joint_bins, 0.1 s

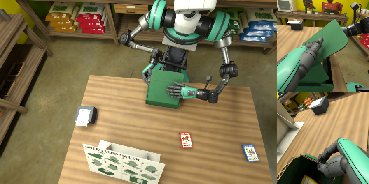R joints 43 47 -52 138 0 -92 156, 510 -117 899, 74 51 -45, 42 -86 -29, 0, tips 16 37 124, 24 51 126, 7 54 126, -10 43 56, -22 42 51. L joints 58 36 -31 89 108 -91 -12, 479 97 926, -56 -38 -73, -46 88 -11, 28, tips 56 -104 74, 26 -141 101, 4 -154 102, -18 -145 97, -40 -123 85. Torso joints 179. Base. Camera 959 0 1778, -37 -17 -91, -35 94 -4

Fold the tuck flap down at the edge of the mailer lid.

128 128 128 128 128 128 128 1 128 128 128 128 128 128 128 128 128 128 128 128 128 128 128 127 128 128 129 128 129 128 74 128 128 128 128 128 128 128 128 128 128 128 128 128 128 128 128 128 128 128
